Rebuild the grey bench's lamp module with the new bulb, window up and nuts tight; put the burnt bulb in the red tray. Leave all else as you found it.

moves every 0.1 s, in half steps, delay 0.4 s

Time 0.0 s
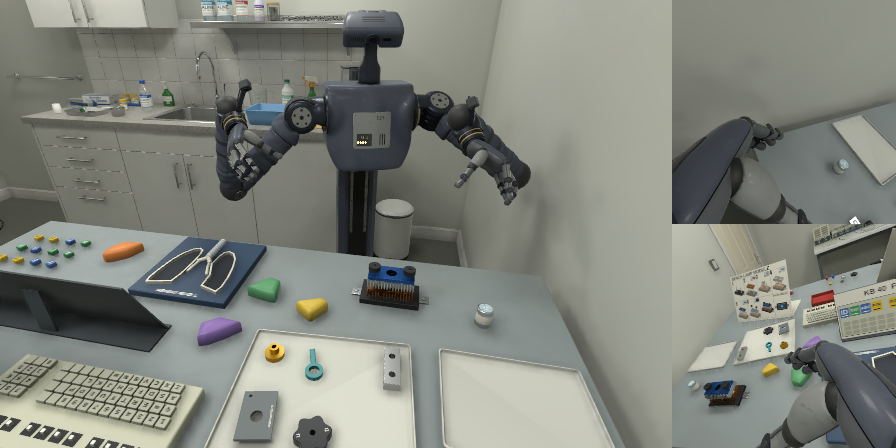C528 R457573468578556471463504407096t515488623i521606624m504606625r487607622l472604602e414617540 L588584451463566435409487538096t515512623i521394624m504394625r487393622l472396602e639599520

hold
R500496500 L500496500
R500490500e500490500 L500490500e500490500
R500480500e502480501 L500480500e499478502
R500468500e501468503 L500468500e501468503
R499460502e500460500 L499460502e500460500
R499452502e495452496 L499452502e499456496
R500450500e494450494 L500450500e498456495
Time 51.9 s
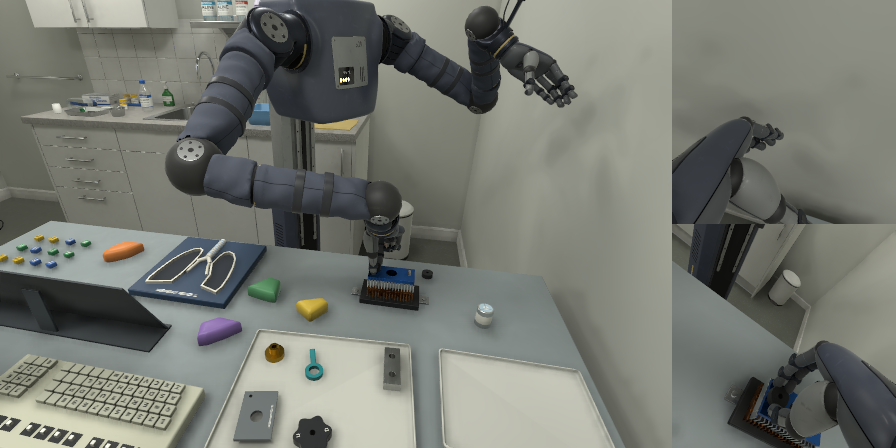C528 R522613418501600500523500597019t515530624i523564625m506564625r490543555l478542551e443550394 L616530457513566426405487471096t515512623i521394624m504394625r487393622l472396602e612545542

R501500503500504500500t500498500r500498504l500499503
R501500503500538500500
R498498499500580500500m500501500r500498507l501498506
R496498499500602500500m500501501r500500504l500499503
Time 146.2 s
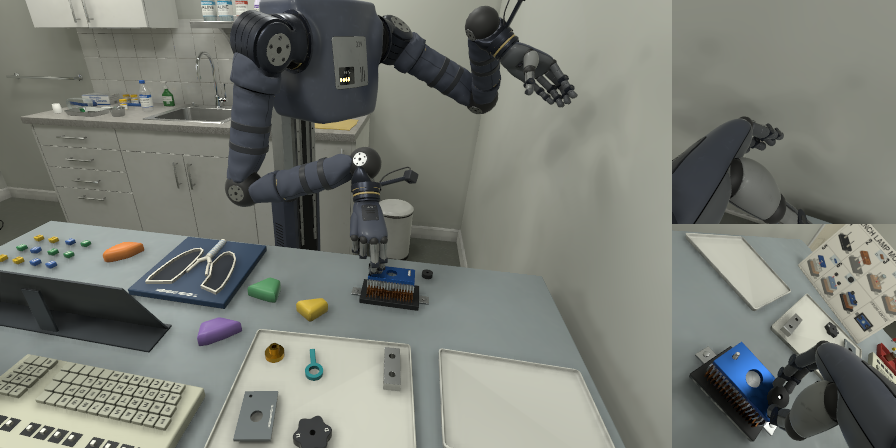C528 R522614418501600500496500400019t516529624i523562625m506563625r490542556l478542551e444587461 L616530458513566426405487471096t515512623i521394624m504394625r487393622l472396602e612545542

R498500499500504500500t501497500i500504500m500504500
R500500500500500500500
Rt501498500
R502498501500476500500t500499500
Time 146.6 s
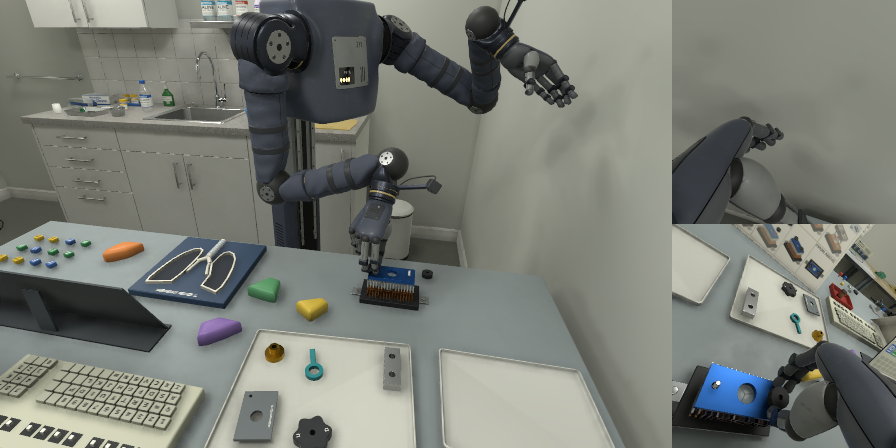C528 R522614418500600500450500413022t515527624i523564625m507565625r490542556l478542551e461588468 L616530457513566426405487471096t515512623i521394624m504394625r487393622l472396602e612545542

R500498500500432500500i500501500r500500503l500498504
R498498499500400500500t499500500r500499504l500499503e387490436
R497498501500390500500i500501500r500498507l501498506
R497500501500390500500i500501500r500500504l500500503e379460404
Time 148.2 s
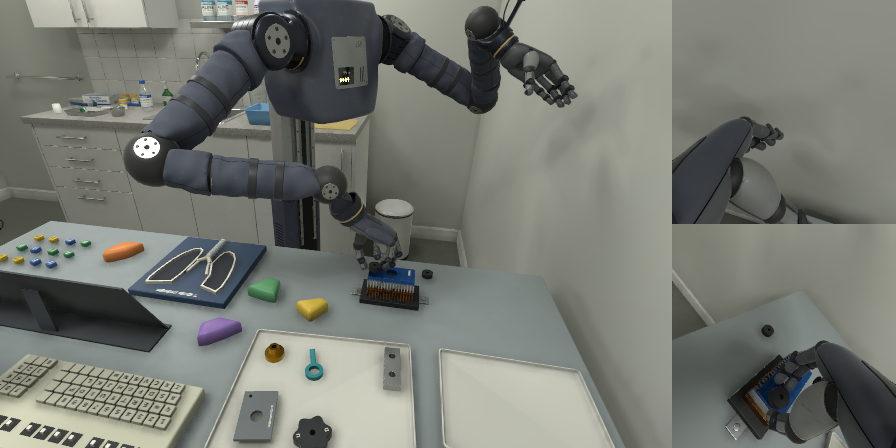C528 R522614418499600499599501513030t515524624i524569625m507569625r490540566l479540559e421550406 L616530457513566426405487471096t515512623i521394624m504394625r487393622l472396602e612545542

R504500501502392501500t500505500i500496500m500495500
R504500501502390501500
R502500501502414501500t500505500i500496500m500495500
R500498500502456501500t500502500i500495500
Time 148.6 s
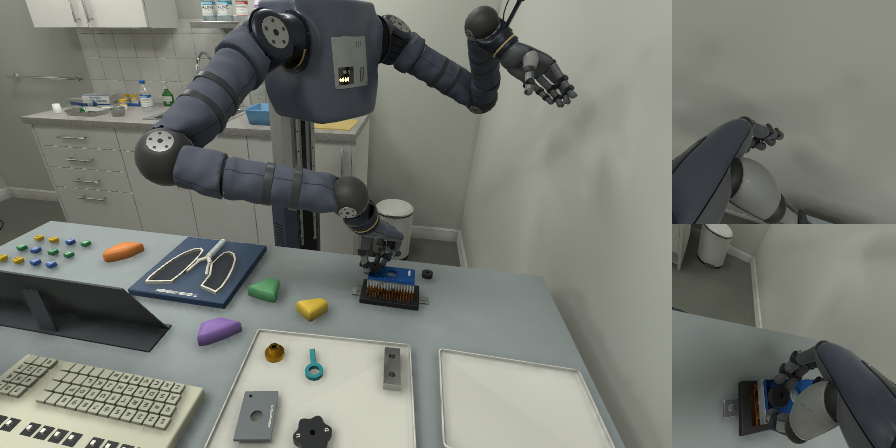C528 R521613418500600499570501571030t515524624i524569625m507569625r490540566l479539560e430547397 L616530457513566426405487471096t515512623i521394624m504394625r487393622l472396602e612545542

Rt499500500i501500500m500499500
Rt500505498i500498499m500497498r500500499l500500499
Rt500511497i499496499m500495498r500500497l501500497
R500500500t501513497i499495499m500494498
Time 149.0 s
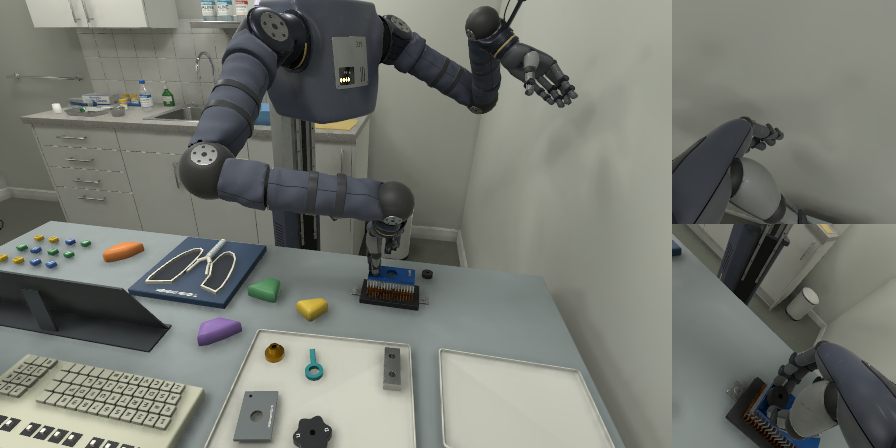C528 R522614418500600500500500600022t516528625i524566625m506564625r490540566l479539560e448552394 L616530457513567426405487471096t515512623i521394624m504394625r487393622l472396602e612545542

R500500500500508500500t501513496i499494498m500493497r500500497l501501497
R499500502498544499500r500500497l501500497
R499500502498582499500t501508498i499496499m499495498r500500497
R498498499500598500500t501509498r500500497l500500498
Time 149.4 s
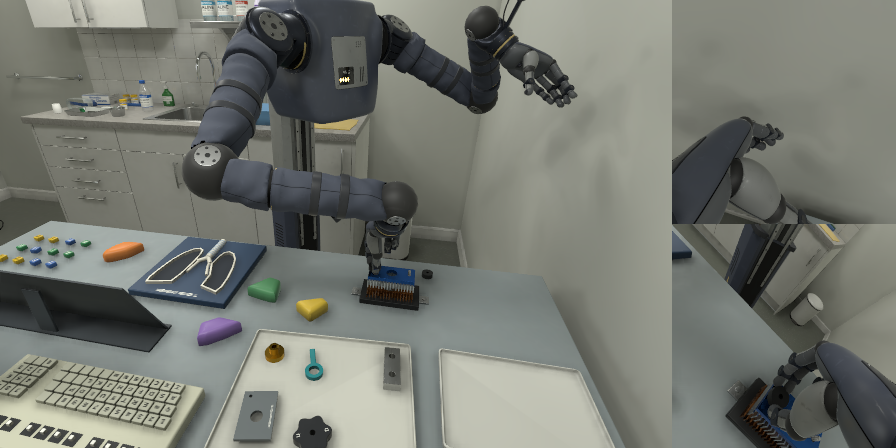C528 R522614418500600500498500600020t515530624i524565625m506564625r490540564l479539558e449552394 L616530457513566426405487471096t515512623i521394624m504394625r487393622l472396602e612545542

R498498499500602500500t502510498r500500497l500500498
R500500500500602500500t502511497i499495499m500494498l500501498
R502500501501598498500t503512496i499494498m500493497r500501498l500501498e434492530
R502500501499596497500e439528557
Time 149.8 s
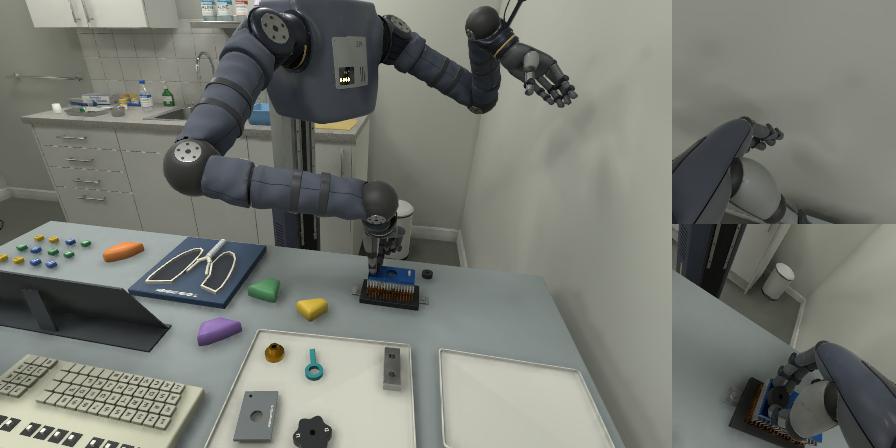C528 R522614418500600500538501592019t515530624i524564625m506563625r490540561l479539555e441551395 L616530457513566426405487472096t515512623i521394624m504394625r487393622l472396602e612545542

R499500502499594497500m500494498r500501498l500501499e449554577
R499500502498596499500r499501499
R502498501500602500500
R503498499498604499500e506600632
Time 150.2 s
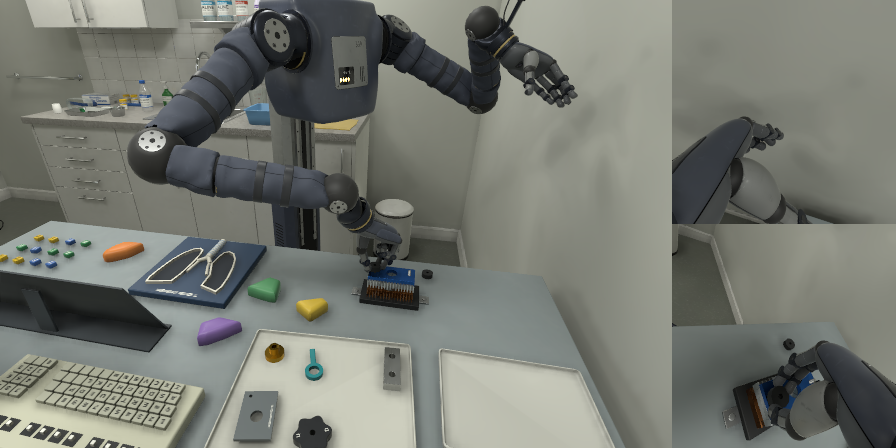C528 R522614418499600500587501550019t515530624i524564625m506563625r490540558l479540552e426547400 L616530457513566426405487471096t515512623i521394624m504394625r487393622l472396602e612545542

R501498498497604501500t502513497r500501499l500501499
R500498500497606501500
R501498498499606502500
R501500498499604502500e598562624
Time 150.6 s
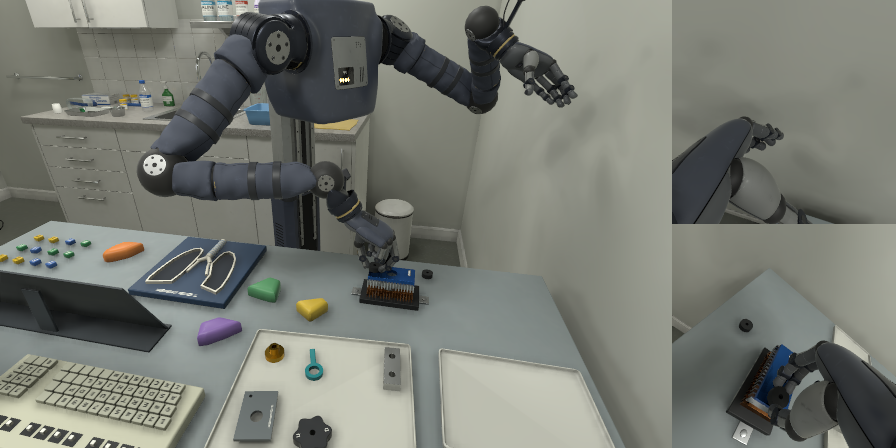C528 R522614418500600501596500471019t516530624i524564625m506563625r490541557l479541551e418561418 L616530457513567426405487471096t515512623i521394624m504394625r487393622l472396602e612545542

R500500500499604504500e605544586
R501500498499604504500e611532559
R501500498499604502500t500512497m500495498r500501500
R501498498499590502500t500506499i500498500m500498500e605512550
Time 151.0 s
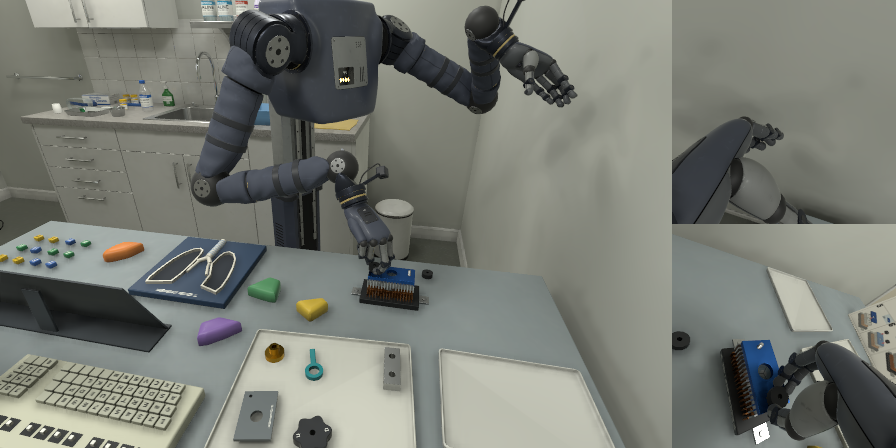C528 R522614418501600501548500412019t516530624i524564625m506563625r490542556l478542551e428580449 L616530458513566426405487471096t515512623i521394624m504394625r487393622l472396602e612545542

R500498500499570502500t500501500i500501500m500501500r500499500e581506523
R500498500499542502500t501499500i500502500m500502500r500499500
Rt501498500i500504500m500503500
R500500500t502497500i500504500m500504500
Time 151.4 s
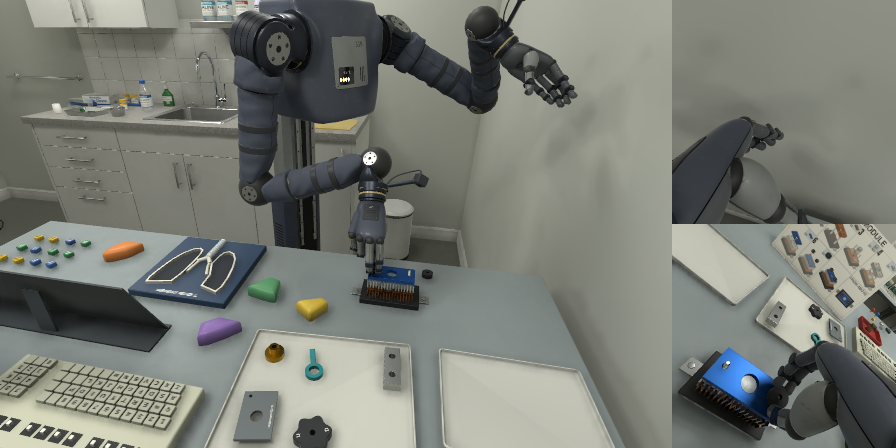C528 R522614418501600500474501403019t516529624i524564625m506562625r490542556l478542551e451588465 L616530458513566426405487471096t515512623i521394624m504394625r487393622l472396602e612545542

R500500500500500500500i500502500m500503500
Rt501499499
Rm500502500r500500501l500500501
R500500500502468501500t499500500r500499502l500498504e463500478
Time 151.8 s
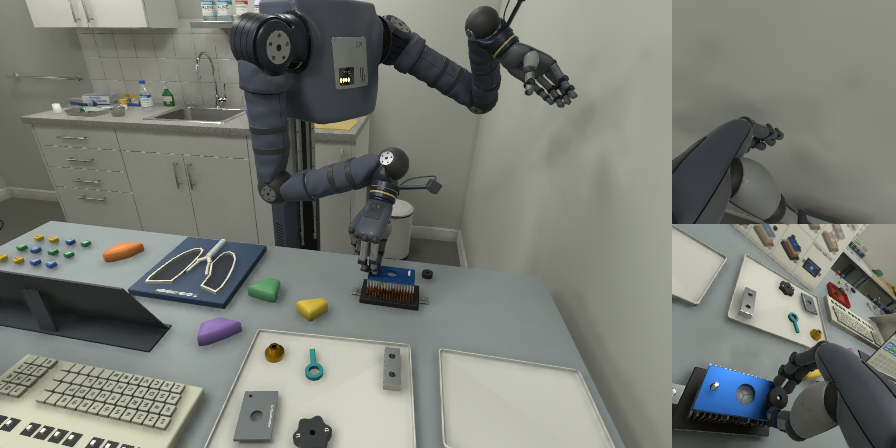C528 R522613418500600500450500413025t515526625i524567625m506565625r490542556l478542551e462589469 L616530457513566426405487471096t515512623i521394624m504394625r487393622l472396602e612545542

R500500500502424501500i500501500r500499506l501497504
R496500499500400500500r500499505l500499504e385486435
R498498499501394498500t499500500l500500502
R500498500501392498500r500500502l500500502e383458405
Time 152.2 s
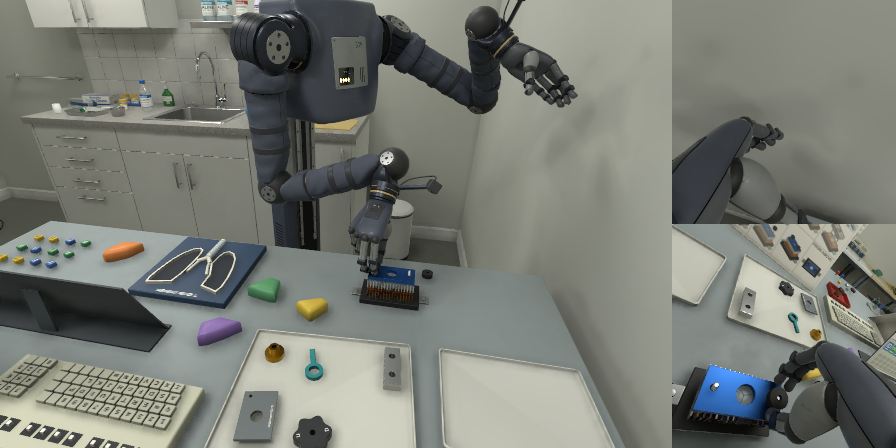C528 R522613418500600500452500412028t516525624i524568625m506568625r490541557l478542551e462589469 L616530458513566426405487471096t515512623i521394624m504394625r487393622l472396602e612545542

R499500502501392498500r500500502
R499500502501392498500r500500502l500500502
R500498500501392498500r500500502e426410363
R500498500501392498500r500500502l500500502
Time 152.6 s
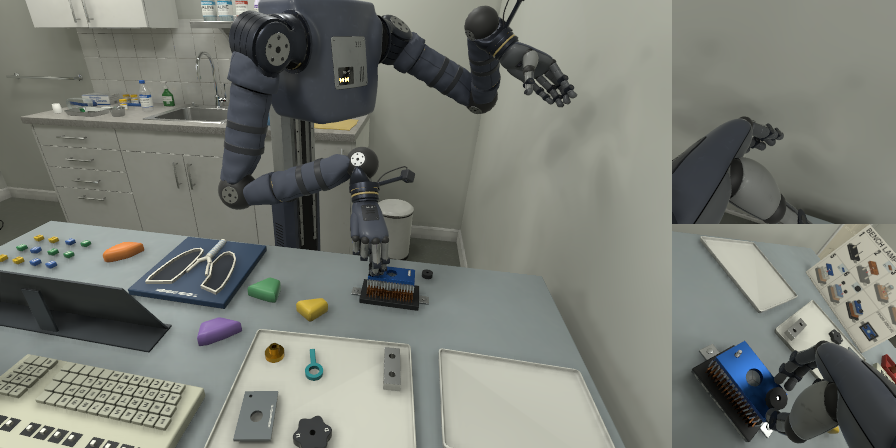C528 R522613417500600500513500401029t515525624i524569625m506569625r490540562l478540555e441586456 L616530458513566426405487472096t515512623i521394624m504394625r487393622l472396602e612545542

R500500500503394499500r500500502
R500498500503400499500l501500501
R499496497503410499500l501499501
R499498497503414499500
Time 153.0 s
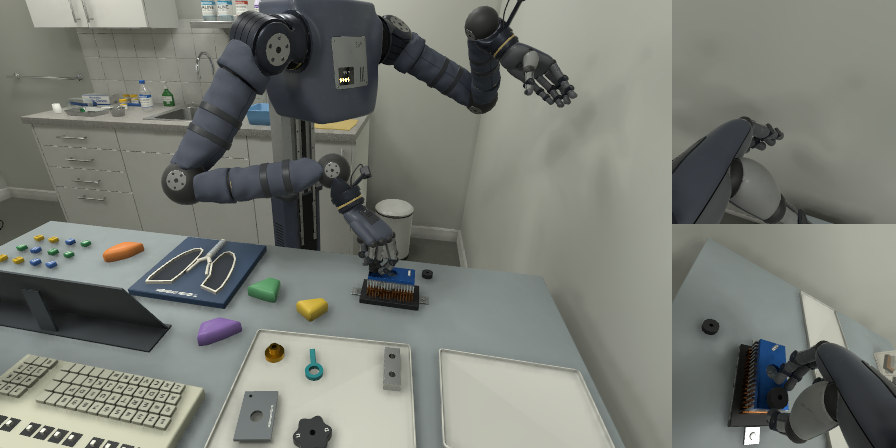C528 R522613418499600499586500449029t515525624i524569625m506569625r490540564l478540558e421571431 L616530458513566426405487471096t515512623i521394624m504394625r487393622l472396602e612545542

R501498498501414498500
R501498498501414498500
R501498498502408501500
R503498499502400501500t500502500m500498500
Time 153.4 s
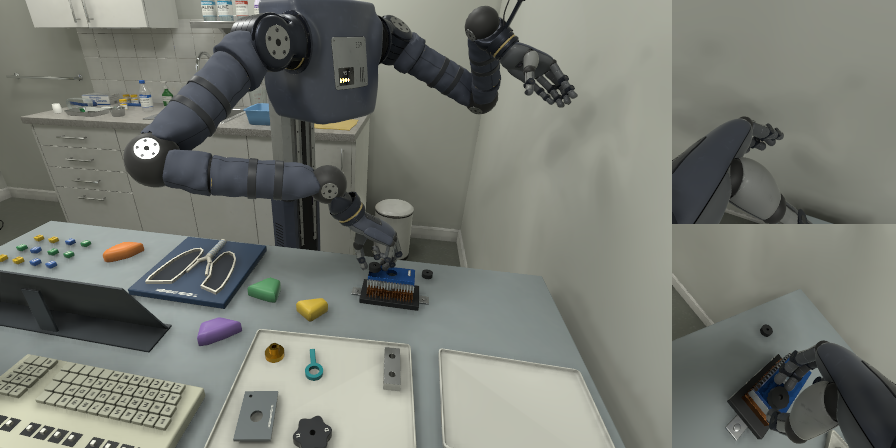C528 R521613418499600500598501519029t515525624i524569625m506569625r490540566l479539559e420551406 L616530457513566426405487471096t515512623i521394624m504394625r487393622l472396602e612545542

R502500501502394501500t500505500i500491500m500495500
R502500501502394501500
R502500501502424501500t500505500i500496500m500495500
R500500500502466501500t500502500i499501500m500501500
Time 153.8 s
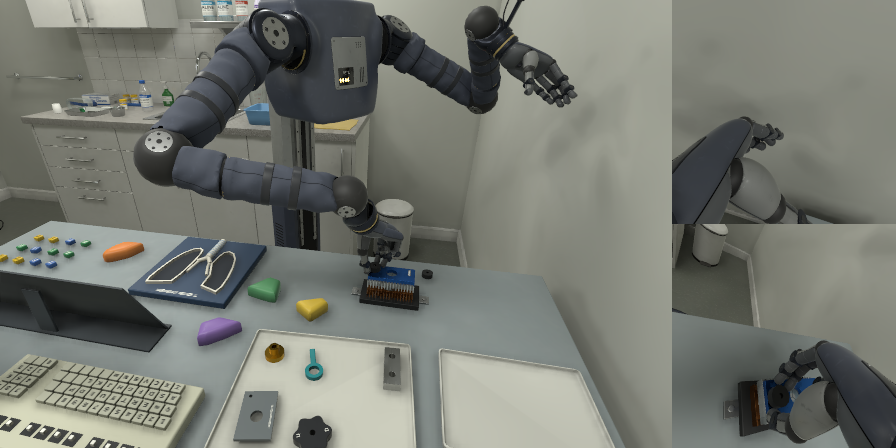C528 R521613417500600499565501576029t515525624i524569625m506569625r490540566l479539560e430547397 L616530457513566426405487471096t515512623i521394624m504394625r487393622l472396602e612545542

Rt500506498i499497499m500498499r500500499
Rt500513496i499492498m500495497r500500497l500500498
Rt500511497i499493498m500494498l501500497
Rt501512497i499493498m500493498r500500497
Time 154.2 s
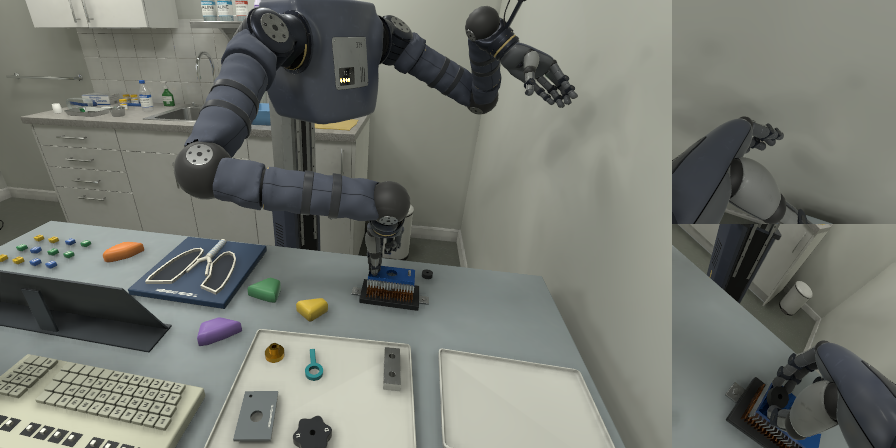C528 R522614418500600500508500600021t516528625i524564625m506565626r490540566l479539560e446552394 L616530458513566426405487471096t515512623i521394624m504394625r487393622l472396602e612545542

Rr500500497l501501497
R499498502r500500497
Rt500513496r500500497l500500498
Rr500500497l500500498
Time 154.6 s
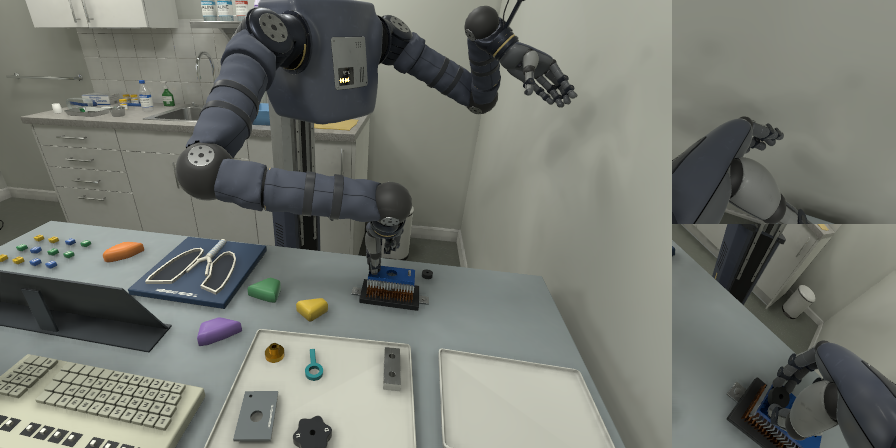C528 R521614418500600501507499600019t515530624i524563625m506565625r490540564l479539558e447552394 L616530457513566426405487471096t515512623i521394624m504394625r487393622l472396602e612545542

hold
Rr499501497l500501498
R499500502500512500500
R499500502498552499500
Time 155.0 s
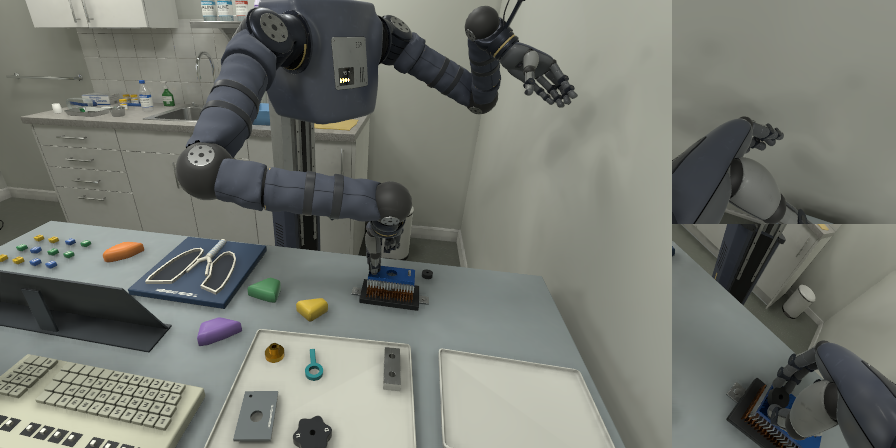C528 R521614418500600500507500600018t515530624i524562625m506564625r491540560l479539555e447552394 L616530457513566426405487471096t515512623i521394624m504394625r487393622l472396602e612545542

R499500502498590499500r500501499l500501499
R500500500500604500500t501515495
R500500500500604500500t502517495i499493498m499493497r500502499l500501499
R502500501501602498500t503518494m499491496e429492532
R502498501501598498500i498492497e435530562
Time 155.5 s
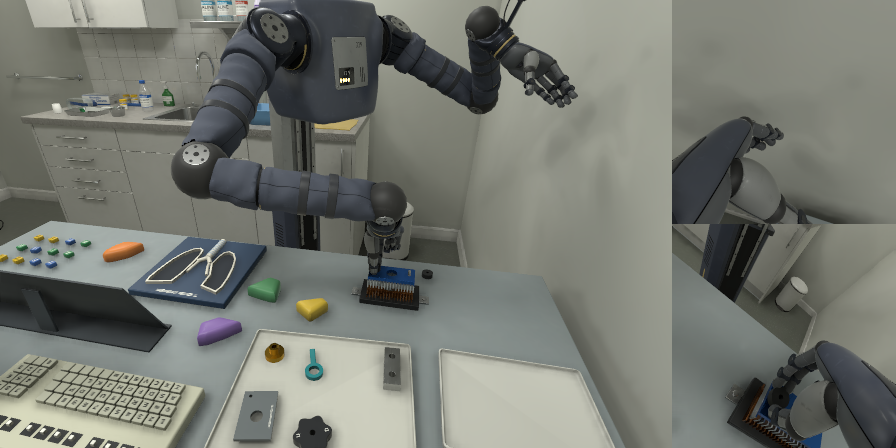C528 R521614418500600500524500597018t515530624i524562625m506564625r490541557l479540552e442551395 L616530457513566426405487471096t515512623i521394624m504394625r487393622l472396602e612545542

R500498500500596500500e447556583
R500500500498598499500t502518494
R502500501497602501500e483584613
R501498498497606501500
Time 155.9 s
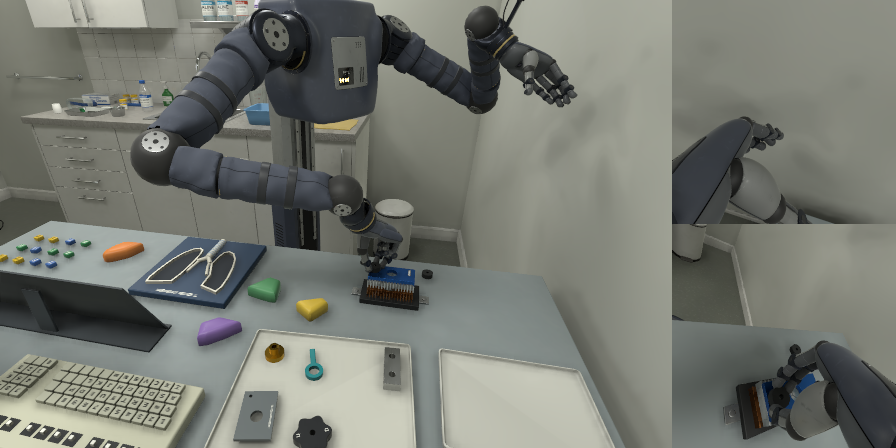C528 R521614418499600500585500553018t514530624i524562625m506564625r490542556l478542551e426548400 L616530457513566426405487472096t515512623i521394624m504394625r487393622l472396602e612545542

R501498498497608501500
R499500497497608501500
R499498497497608501500
R499498497499608504500e600562623
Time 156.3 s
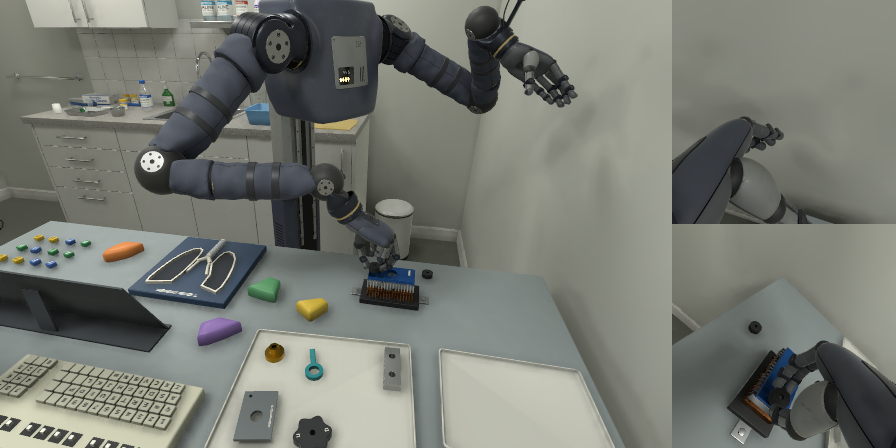C528 R522614418500600501599500483018t514530624i523562625m506564625r490543556l478542551e418562420 L616530457513566426405487471096t515512623i521394624m504394625r487393622l472396602e612545542

R499500497501608504500t502516495i499493498m500492497e604544571
R497500497499608502500t503518495i499492498m500490497e608530549
R497498497497608501500t505517495m500490496
R496498499499604502500e612512536
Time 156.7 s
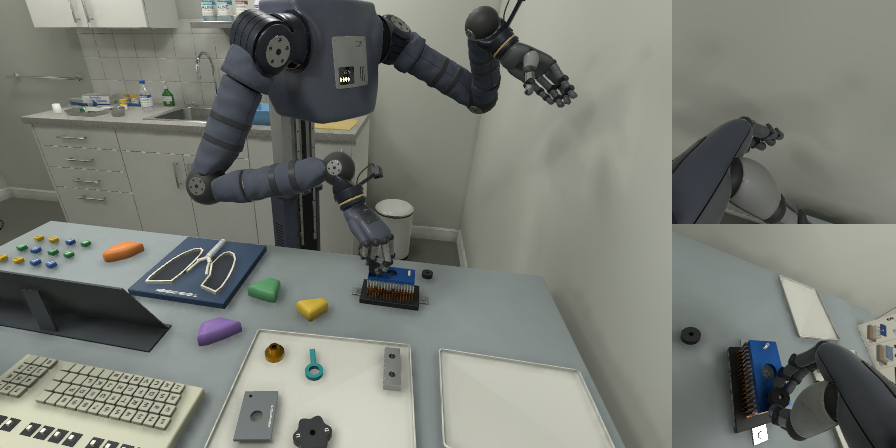C528 R522614418501600501557500418018t514530624i523562625m506564625r490543556l478542551e429581452 L616530458513566426405487471096t515512623i521394624m504394625r487393622l472396602e612545542

R496498501501572503500t508519494e572504500
hold
R494498500499506502500
R493498502t511518495
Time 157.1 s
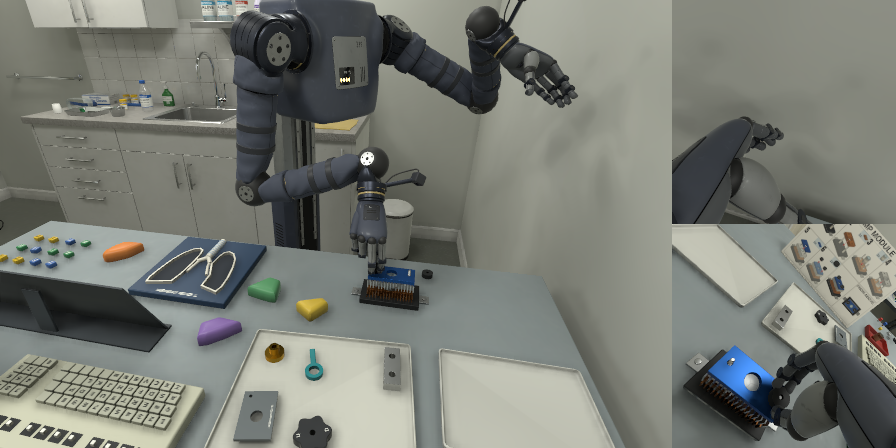C528 R522614418501600500480500402017t511530624i525561625m506564625r490543556l478542551e452588467 L616530457513567426405487471096t515512623i521394624m504394625r487393622l472396602e612545542

hold
R494498500502500501500t510515496m499492497
Rt504506499i499497499m500496499
Rt500499500i500501500m500501500
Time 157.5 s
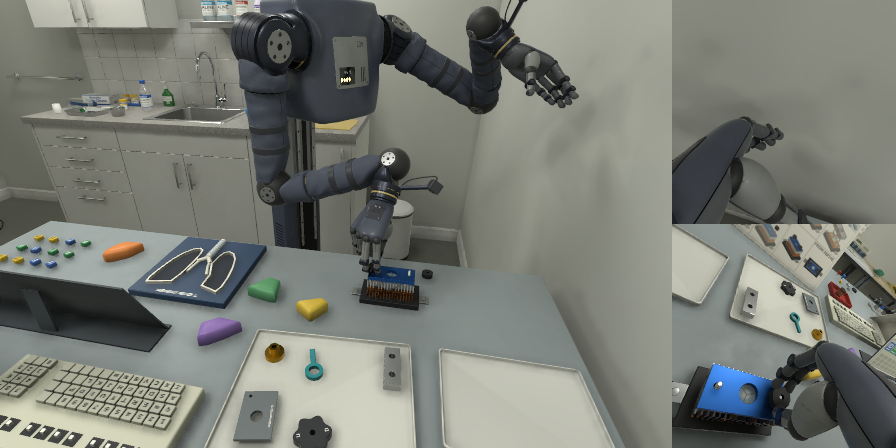C528 R522614418500600500450500413016t510531623i525561625m506564625r490543556l478542551e462588467 L616530457513567426405487471096t515512623i521394624m504394625r487393622l472396602e612545542

Rt500498500i500502500m500502500
Rt500497500i500503500m500503500
Rt500497500i500503500m500505500
Rt502495500i499507500r500500503l500499501
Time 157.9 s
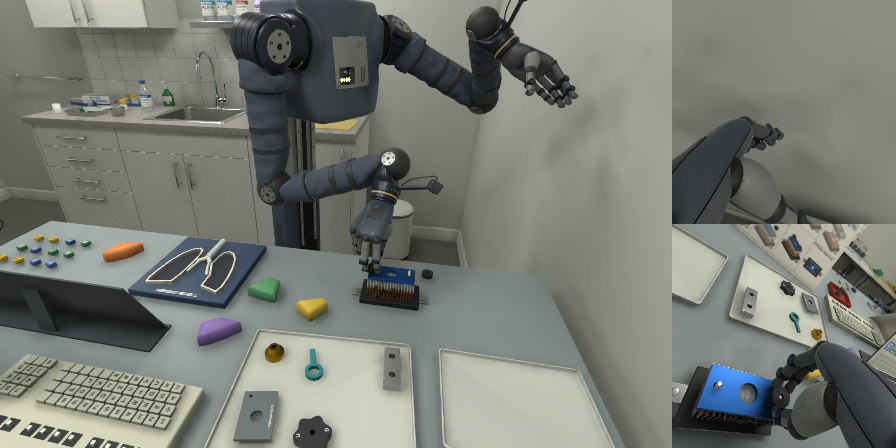C528 R522614418500600500450500413017t510531624i525561625m506565625r490543556l478542551e462588467 L616530457513567426405487471096t515512623i521394624m504394625r487393622l472396602e612545542

Rt503496500m500503500r500499504l501498505
Rt504497500r500498507l500499504
Ri499501500l500499503
R500500500500498500500t502498500i499502500m500502500r500501503l500500502
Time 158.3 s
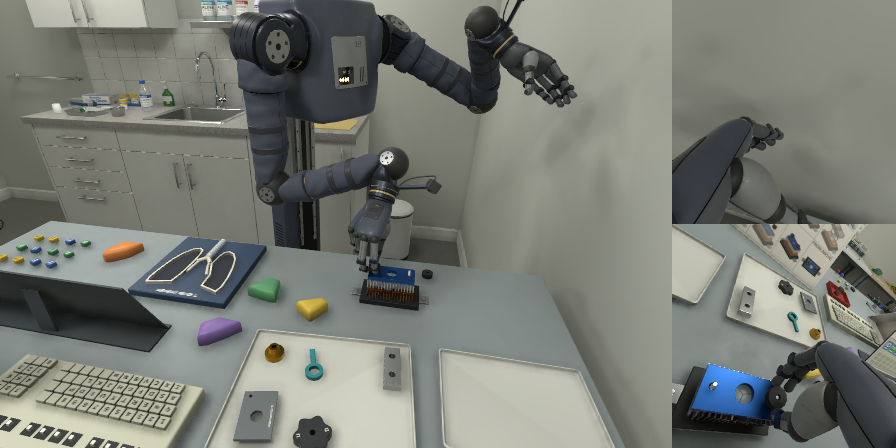C528 R521613418500600500450500413024t510527624i526564625m506568625r490543556l478542551e461588467 L616530457513566426405487472096t515512623i521394624m504394625r487393622l472396602e612545542

R504484501500470500500t501497500i499503500m500503500r500500502
R508464503500436500500r500500502l501500502
R531466515500416500500r500499502e449498448
R558482529500412500500l500500502e469496444
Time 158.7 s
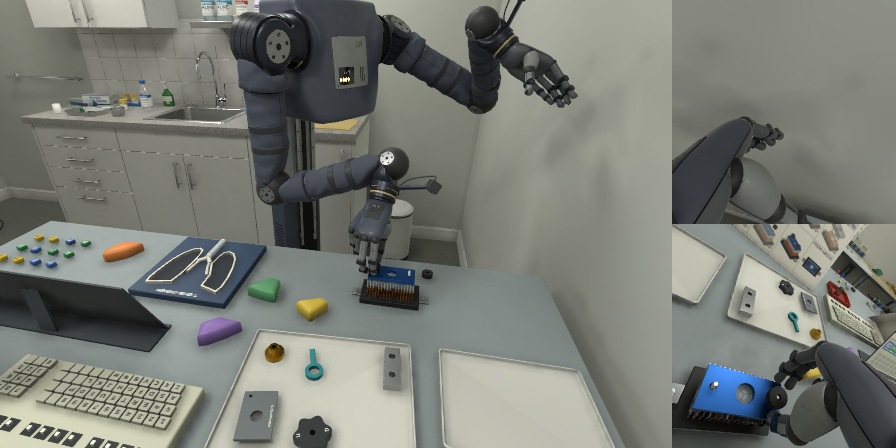C528 R521613418500600500450500413032t514523624i524571625m506571625r490541563l478540555e461588467 L616530457513566426405487471096t515512623i521394624m504394625r487393622l472396602e612545542

R576494536501412498500e487496447
R582498538501412498500r500500501e497494444
R581500540501412498500e505492438
R581500540501412498500l501499501e515490435
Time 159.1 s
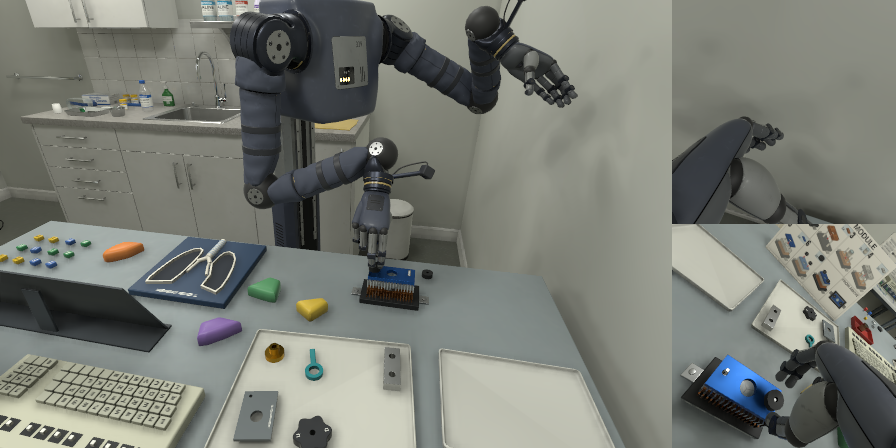C528 R525608419500600500488500401038t514521624i524573625m506573625r490541565l479540557e454588460 L616530458513566426405487472096t515512623i521394624m504394625r487393622l472396602e612545542

R576510536503412499500e519486430
R571522534503412499500e517480428
R549548522501412498500e498472423
R524570511501414498500
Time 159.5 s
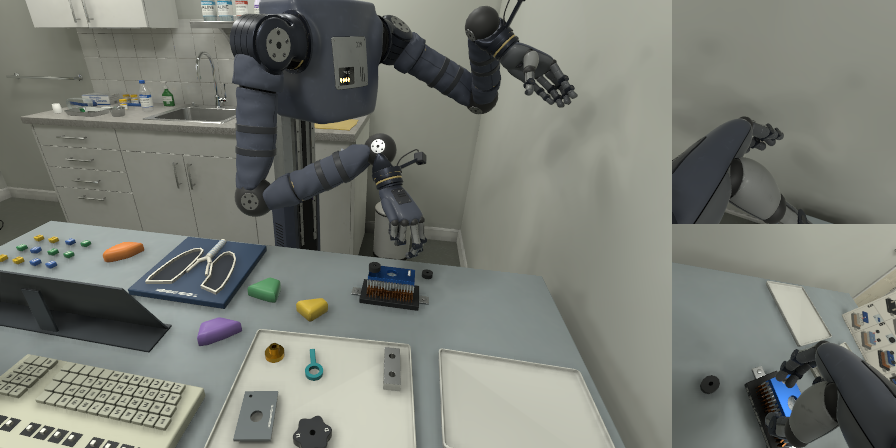C528 R541607427499600499551500414038t515520624i524573625m506574625r490541566l478540559e453587448 L616530458513566426405487471096t515512623i521394624m504394625r487393622l472396602e612545542

R504556501503442499500
R499522497
R500504500
hold
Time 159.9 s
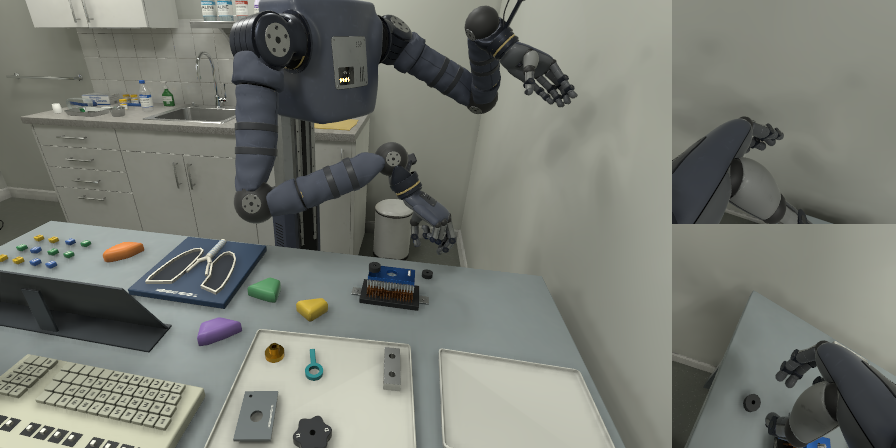C528 R555611434499600499590500456038t515520624i524573625m506574625r490541566l479539560e456583432 L616530457513566426405487471096t515512623i521394624m504394625r487393622l472396602e612545542

R502502501
R501522498
R499544497
R498550499
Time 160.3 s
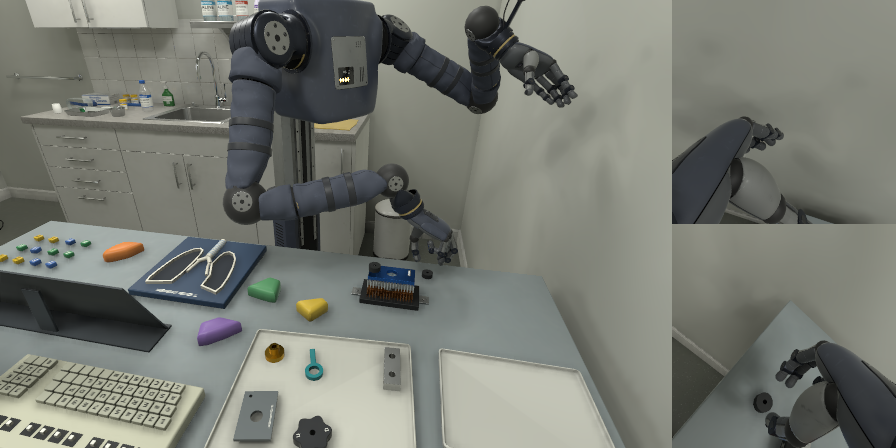C528 R556620434499600500599500489038t515520624i524573625m506574625r490541566l479539560e453580425 L616530457513567426405487471096t515512623i521394624m504394625r487393622l472396602e612545542

R499542502
R501524503
hold
hold
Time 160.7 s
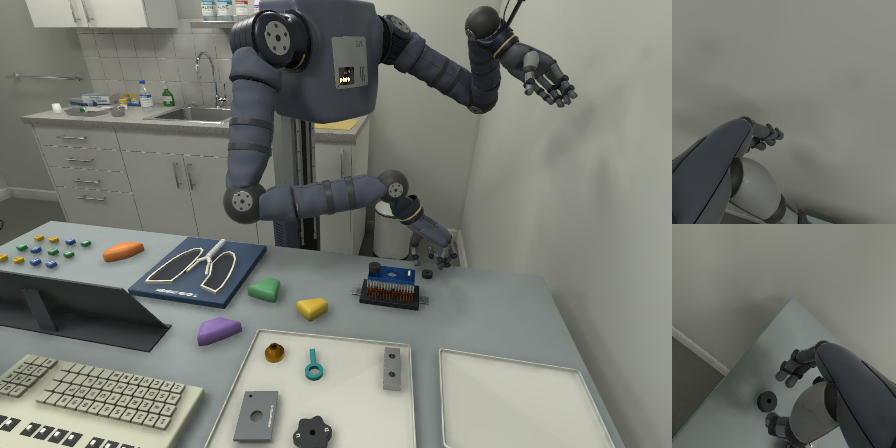C528 R556623434499600500599500488038t515520624i524573625m506574625r490541566l479539560e453580426 L616530458513566426405487471096t515512623i521394624m504394625r487393622l472396602e612545542

R498500499t500502500i500498500m500498500
Rt500510500i500490500m500489500
Rt500511500i500489500m500488500
Rt500510500i500490500m500490500
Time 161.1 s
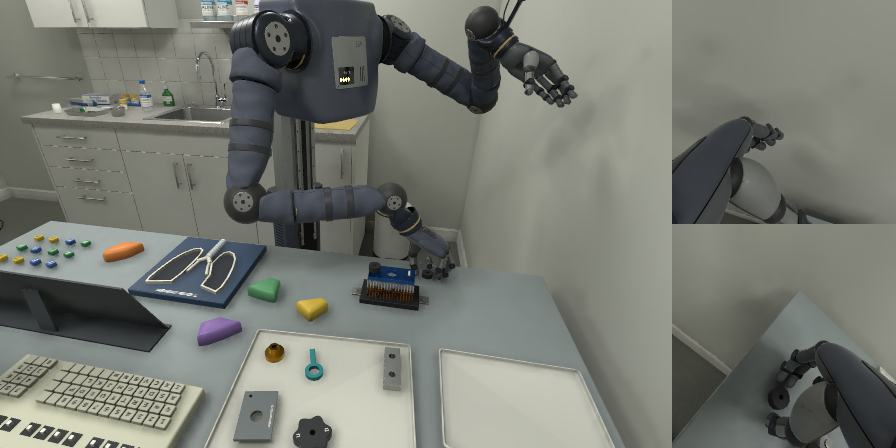C528 R556631434500600500599500488038t515520624i524573625m506574625r490541566l479539560e453581428 L616530458513566426405487471096t515512623i521394624m504394625r487393622l472396602e612545542

Rt501503499i500498499m500499499r500500499
Rt501508498i499498499m500497498r500500497l500500498
Rt502514496i499496498m500495497l501500497
Rt501512496r500500497
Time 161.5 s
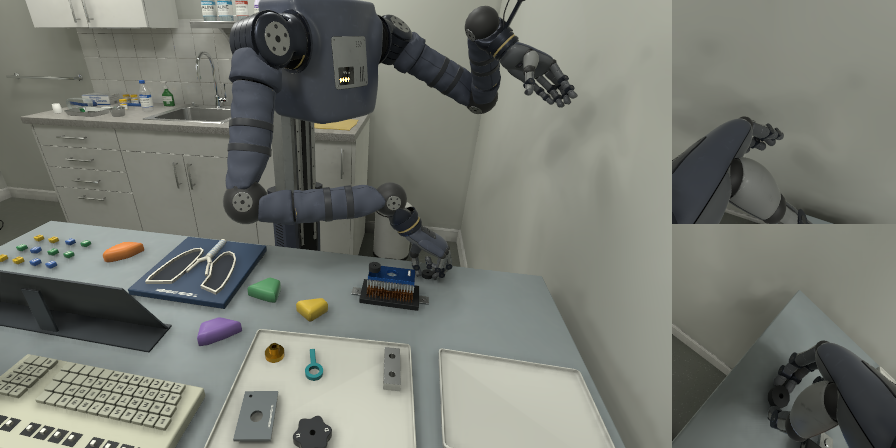C528 R556631434500600500599500488021t515528624i524565625m506564626r490541566l479539560e453581428 L616530457513566426405487471096t515512623i521394624m504394625r487393622l472396602e612545542

Rt501513496i499493498m500493497r500500497l501501497
Rr500500497
Rr500500497l500500498
R500496500500496500500r500500497l500500498
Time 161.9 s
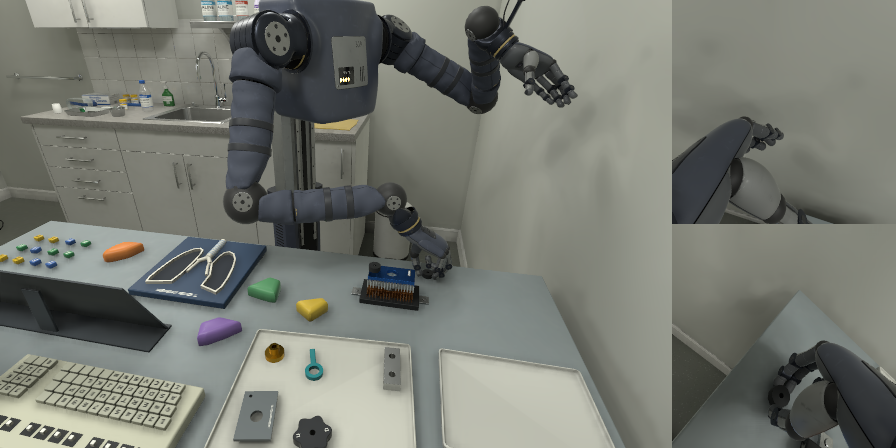C528 R556631434500600500599500488020t515529624i523564625m506564625r490540564l479539558e453581428 L616530457513566426405487471096t515512623i521394624m504394625r487393622l472396602e612545542

R500464500500468500500
R503422499500430500500r500501497l500501498
R500400494500410500500
R495398490502404501500
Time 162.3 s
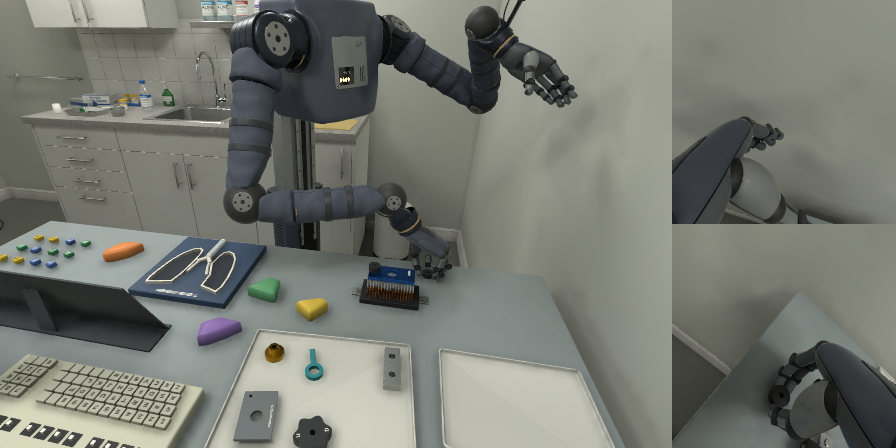C528 R556631434500600500599500489019t515530624i523564625m506564625r490540560l479539555e453581428 L616530458513566426405487471096t515512623i521394624m504394625r487393622l472396602e612545542

R475422470502404501500t500512497r499501499l500501499e527426418
R453454443502404501500e511438440
R438478425502404501500e507450456
R436492418504402501500m500493498r500501499l500501499
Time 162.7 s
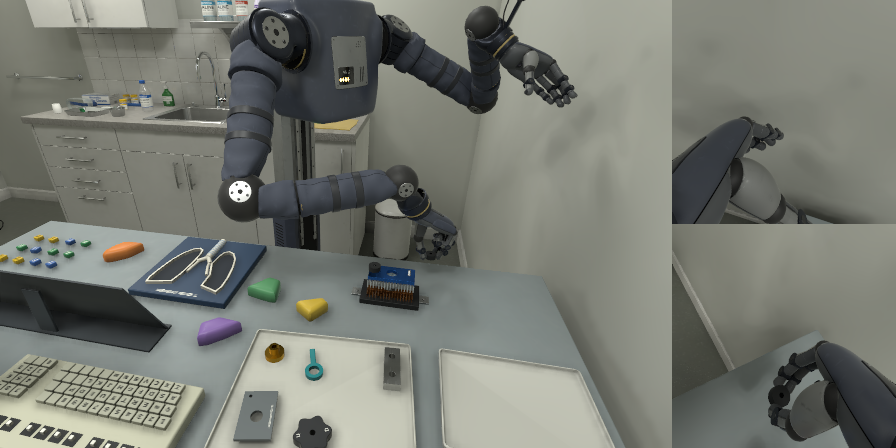C528 R556617434500600499595501530019t515530624i523564625m506564625r491541558l479540553e456571411 L616530458513566426405487471096t515512623i521394624m504394625r487393622l472396602e612545542

R451510436504402501500
R474524461502406501500
R489520483502436501500
R497506497499472502500
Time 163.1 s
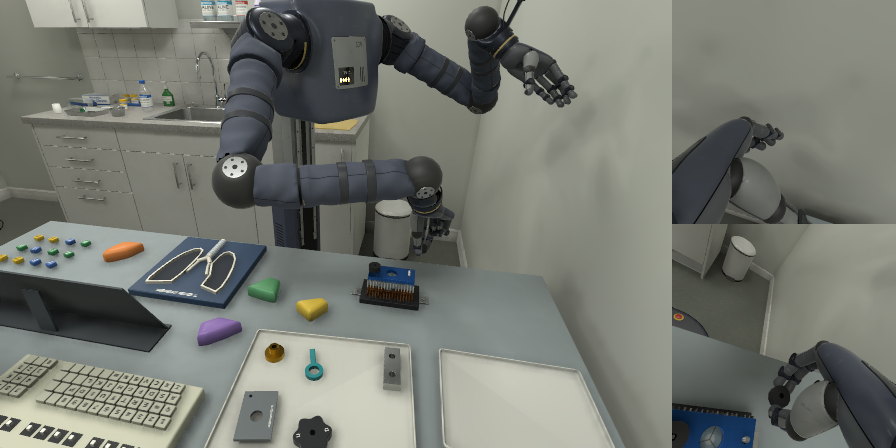C528 R546606421500600499544501590019t515530624i523564625m506564625r490542557l478541552e460557397 L616530458513566426405487471096t515512623i521394624m504394625r487393622l472396602e612545542

R497500501499494502500
hold
hold
R501504498
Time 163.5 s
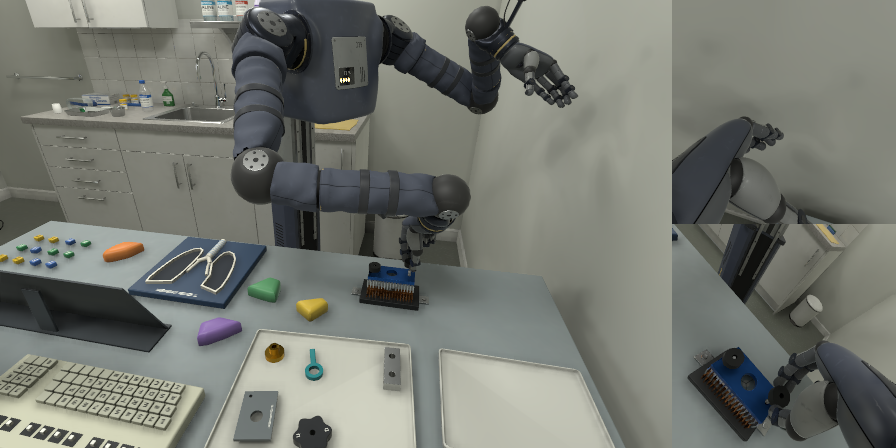C528 R540609414500600501491499600019t515530624i523564625m507564625r490543556l478542551e469554394 L616530457513567426405487471096t515512623i521394624m504394625r487393622l472396602e612545542

R501506498
R499508497
R498508499
R500508500
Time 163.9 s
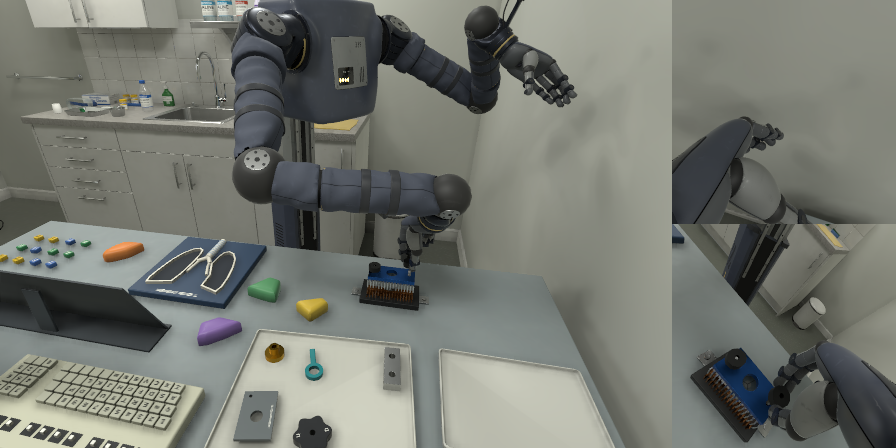C528 R540609414500600500490500599019t515530624i523564625m507564625r490543556l478542551e469554394 L616530457513566426405487471096t515512623i521394624m504394625r487393622l472396602e612545542

R500508500
R500506500
hold
hold
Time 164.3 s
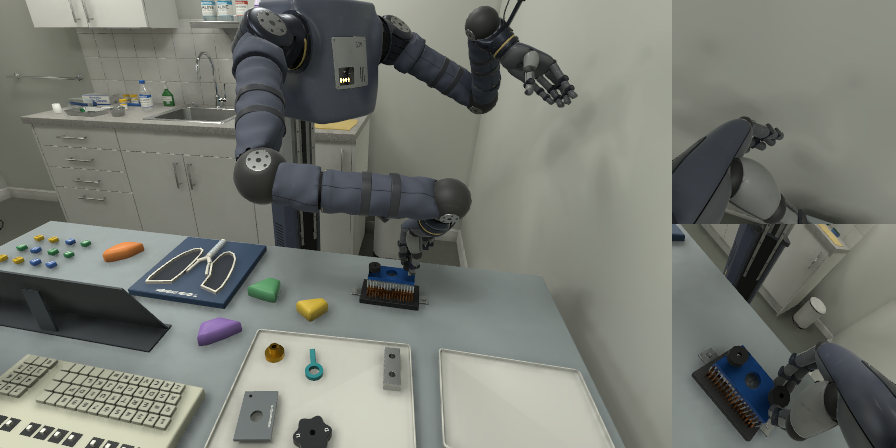C528 R540611414500600500490500599019t515530624i523564625m507564625r490543556l478542551e469554395 L616530458513566426405487471096t515512623i521394624m504394625r487393622l472396602e612545542

hold
hold
hold
R498500499
